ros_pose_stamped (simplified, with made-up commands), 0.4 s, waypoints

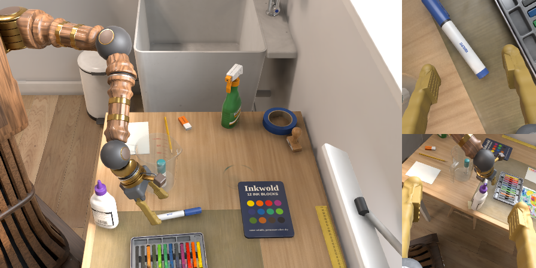R 377 -29 399, 37 79 -49, 87 -48 -11, 100. L 618 233 47, 41 26 -87, 55 -84 1, 74. Camera 1199 -274 1062, -47 54 -69, 74 68 3
right_pose: {position: {x: 0.3767, y: -0.0292, z: 0.3987}, orientation: {x: -0.757, y: -0.416, z: -0.408, w: 0.297}}
right_gripper: {position: 0.1000}
left_pose: {position: {x: 0.6179, y: 0.2328, z: 0.0471}, orientation: {x: -0.927, y: -0.278, z: -0.241, w: 0.068}}
left_gripper: {position: 0.0738}

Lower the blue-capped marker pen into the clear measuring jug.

right_pose: {position: {x: 0.3768, y: -0.0291, z: 0.3988}, orientation: {x: -0.757, y: -0.416, z: -0.408, w: 0.296}}
left_pose: {position: {x: 0.6150, y: 0.2357, z: 0.0267}, orientation: {x: -0.924, y: -0.203, z: -0.316, w: 0.068}}
